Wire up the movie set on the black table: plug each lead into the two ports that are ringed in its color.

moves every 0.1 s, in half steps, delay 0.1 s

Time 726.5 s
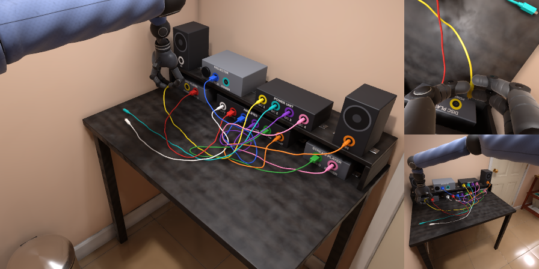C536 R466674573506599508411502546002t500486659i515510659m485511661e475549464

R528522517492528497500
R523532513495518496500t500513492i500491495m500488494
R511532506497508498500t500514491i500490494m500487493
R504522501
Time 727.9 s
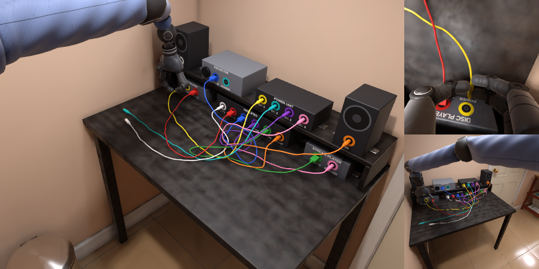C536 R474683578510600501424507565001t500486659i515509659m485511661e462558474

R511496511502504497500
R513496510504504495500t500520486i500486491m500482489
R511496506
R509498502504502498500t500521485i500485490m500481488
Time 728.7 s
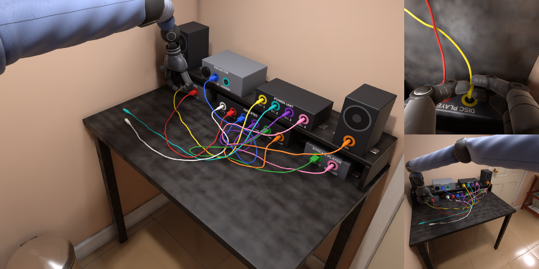C536 R478683582512599504426506567001t500486659i515508660m485511661e461559475

R500498497
R501496498t500523483i500483489m500479487
hold
R502494501t500524482i500482488m500478486
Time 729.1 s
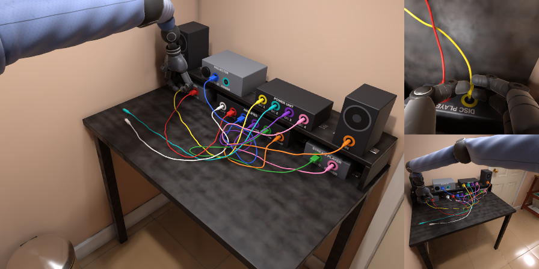C536 R478684582512599505426506567001t500486659i515508660m485511661e460560475

R503494502
hold
hold
R501494498
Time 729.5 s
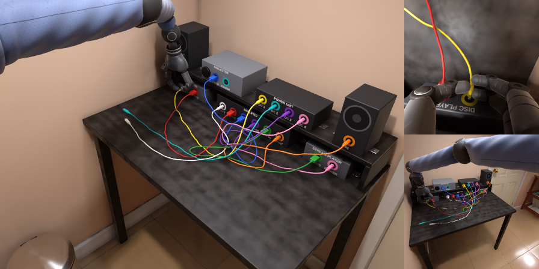C536 R479684583513599504426506567001t500486659i515508660m485511661e459560475

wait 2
R503494500
R505494504
R508494506
R509496507500500500500
R511496509
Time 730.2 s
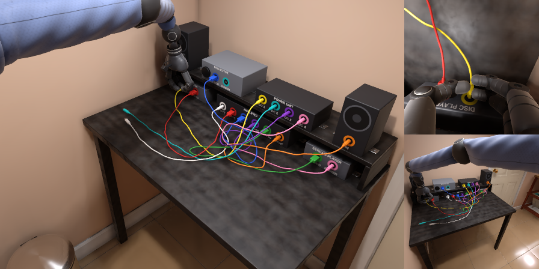C536 R480684584512599504426506567001t500486659i515508660m485511661e457561477

R509494507
R515494510
R517496511
R518496512
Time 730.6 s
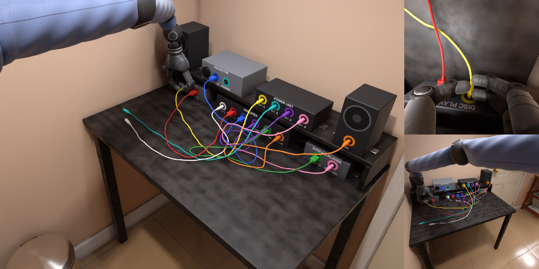C536 R480684584512599504426506567001t500486659i515508659m485510661e455562478

hold
R498498499500500500500
R500498497
hold
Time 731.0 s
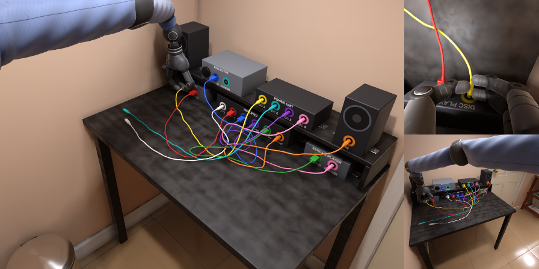C536 R480684584512599504427506568001t500486659i515508659m485510661e455562478

hold
hold
hold
R498494496
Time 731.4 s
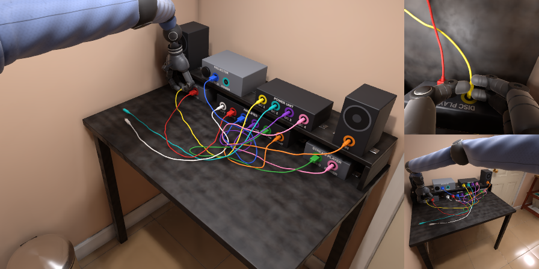C536 R480684584512599504427506568001t500486659i515508659m485510661e456562477

hold
R498496496500500500500
hold
hold
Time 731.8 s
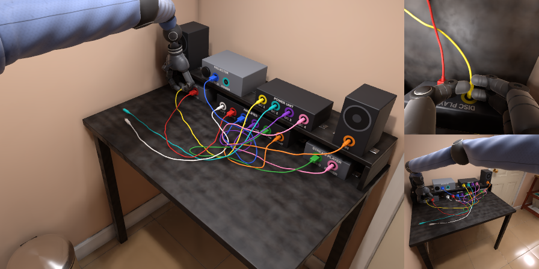C536 R480684584512599504427506568001t500486659i515508659m485510661e457561477

R498494496
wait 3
Rt500523483i500483489m500479487
Rt500514490i500492494m500489492
Rt500500497i500505499m500502497
Rt500493500i500511501m500509499
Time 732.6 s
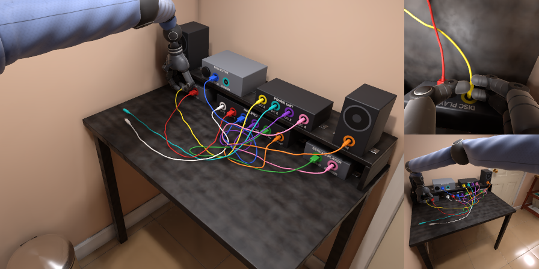C536 R480684584512599504426506567001t500486659i515509659m485511661e457561477

Rt500492500i500511501m500509499
Rt500492500m500508500
Rt500497500i500503500m500503500
Rt500501500
